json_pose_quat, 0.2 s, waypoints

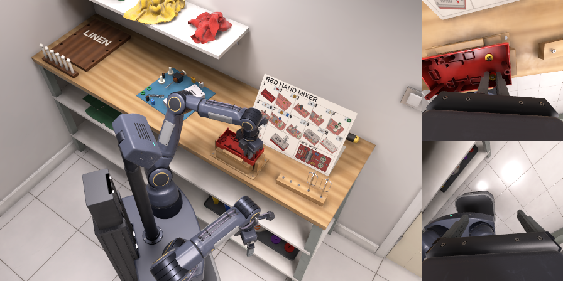R 296 -242 68, 0 0 -100, -1 -100 0, 110. L 437 99 93, 0 1 -100, 38 -93 -1, 14. Base. Camera 17 -838 1484, 17 60 -79, 95 -30 -2
{"right": {"position": [0.296, -0.242, 0.068], "rotation": [0.002, -1.000, 0.004, 0.000], "gripper": 0.110}, "left": {"position": [0.437, 0.099, 0.093], "rotation": [0.003, -0.981, -0.192, 0.000], "gripper": 0.014}, "base": [0.000, 0.000, 0.000]}

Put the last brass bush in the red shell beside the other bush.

{"right": {"rotation": [0.000, -1.000, 0.000, 0.000]}, "left": {"position": [0.437, 0.099, 0.085], "gripper": 0.011}, "base": [0.001, 0.000, 0.000]}
